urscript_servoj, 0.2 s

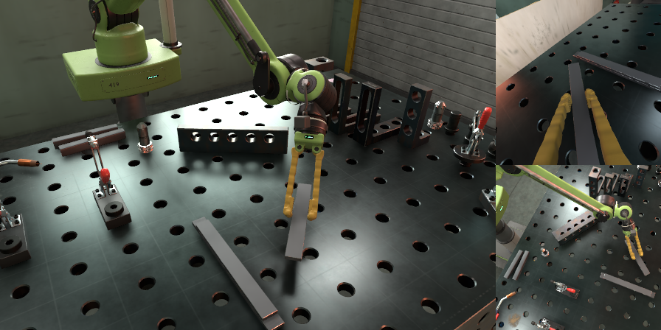R joints -13 58 129 -43 65 66, 1044 62 915, 54 -51 -67, -69 -73 0, 29. Torso joints 303. Camera 1487 -322 1419, -71 42 -56, 52 86 -1
servoj([-0.2190, 1.0166, 2.2587, -0.7465, 1.1319, 1.1551])
rq_move(178)
set_torso([0.303])

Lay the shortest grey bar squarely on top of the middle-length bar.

servoj([-0.1718, 0.9671, 2.3028, -0.6617, 1.0004, 0.9761])
rq_move(254)
